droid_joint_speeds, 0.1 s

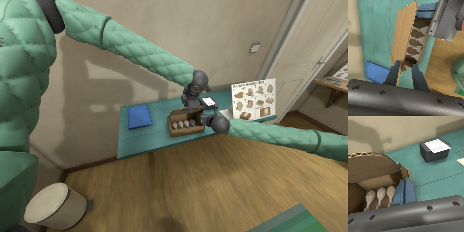R joints 69 54 -88 126 6 -58 81, 765 -135 130, 88 26 -41, 27 -96 -2, 2. L joints 121 20 -119 118 84 -71 23, 683 -23 240, 40 12 -91, -87 -26 -42, 29. Torso joints 625. Base. Head 4 39. Camera 147 10 616, 77 6 -63, 8 -100 0

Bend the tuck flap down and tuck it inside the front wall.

[0.00, 0.00, 0.00, 0.00, 0.00, 0.00, 0.00, 1.00, -0.06, -0.01, -0.05, 0.00, -0.12, 0.02, 0.06, 0.79, 0.000, 0.000, 0.000, 0.00, 0.00, 0.00]
